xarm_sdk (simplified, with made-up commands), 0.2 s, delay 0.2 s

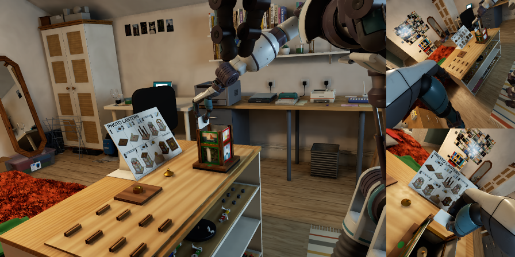R 495 -633 239, 5 -12 -99, 94 -33 8, 0, tips 21 50 152, 33 67 154, 10 66 154. L 247 454 572, 0 0 -100, -71 70 0, 119, tips 22 14 152, 30 -130 154, 6 -130 154. Base. Camera 294 758 568, 17 -95 -25, -98 -16 -8
right.set_servo_cartesian([494.6, -633.0, 238.8, 175.1, 5.3, 70.5])
right.set_gripper_position(0)
right.move_thumb(21.4, 49.7, 152.5)
right.move_index(33.5, 67.2, 154.0)
right.move_middle(9.7, 66.0, 153.9)
left.set_servo_cartesian([247.1, 453.8, 571.7, 179.8, 0.2, -134.7])
left.set_gripper_position(850)
left.move_thumb(21.5, 13.7, 151.9)
left.move_index(29.9, -129.6, 153.6)
left.move_middle(5.8, -130.2, 154.5)
base.move(0.0, 0.0, 0.0)

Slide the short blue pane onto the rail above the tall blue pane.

right.set_servo_cartesian([493.0, -635.6, 233.0, 175.2, 2.6, 70.5])
right.move_thumb(23.3, 69.0, 145.4)
right.move_index(31.6, 57.4, 150.4)
right.move_middle(7.9, 54.4, 147.4)
left.set_servo_cartesian([247.0, 454.1, 571.9, 179.8, 0.2, -134.7])
base.move(0.0, 0.1, 0.0)
